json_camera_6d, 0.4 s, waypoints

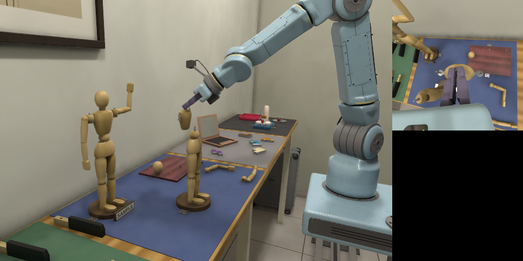R -28 -78 883, -77 59 25, 14 -23 96, 3. Base. Camera 1223, 2 -97 -24
{"arm": {"position": [-0.028, -0.078, 0.883], "rotation": [-0.623, -0.777, -0.094, 0.143, -0.231, 0.962], "gripper": 0.003}, "base": [0.000, 0.000, 0.000]}

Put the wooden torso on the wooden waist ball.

{"arm": {"position": [0.000, -0.100, 0.816], "rotation": [-0.619, -0.783, -0.062, 0.198, -0.232, 0.952], "gripper": 0.000}, "base": [0.000, 0.000, 0.000]}
